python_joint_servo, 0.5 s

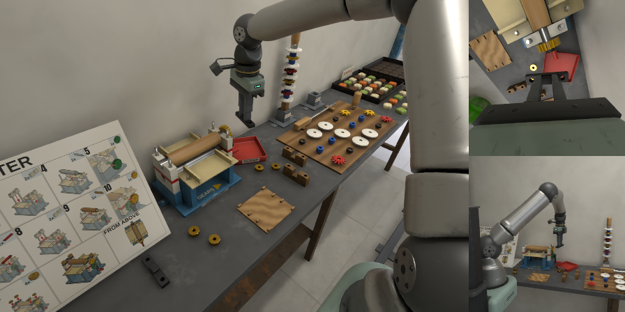R joints 55 47 53 87 -39 67 -68, 573 -220 188, 0 0 -100, 96 -29 0, 19. Torso joints 513. Base. Camera 111 284 569, 55 -56 -62, -70 -72 2
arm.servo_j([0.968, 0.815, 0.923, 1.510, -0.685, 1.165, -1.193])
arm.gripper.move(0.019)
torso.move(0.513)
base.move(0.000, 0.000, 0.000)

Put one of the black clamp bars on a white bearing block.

arm.servo_j([0.865, 0.830, 0.999, 1.492, -0.724, 1.219, -1.325])
arm.gripper.move(0.000)
